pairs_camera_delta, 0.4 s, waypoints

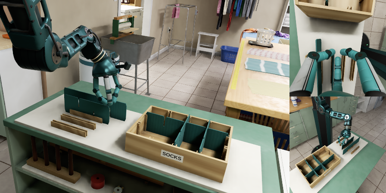R -130 15 916, 13 97 19, -74 22 -63, 16, tips 0 -17 153, 14 8 153, -14 8 152. Base. Camera 524, 9 -91 -41

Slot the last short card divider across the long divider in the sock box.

position x=-104 y=-22 z=+41 rotation rx=+1.0 ry=-23.1 rz=-12.5 grip=-1 thumb thumb_x=+0 thumb_y=+0 thumb_z=-1 index index_x=+0 index_y=+0 index_z=+0 middle middle_x=+0 middle_y=+0 middle_z=+0 | base forward=+0 left=+0 turn_left=+0.0
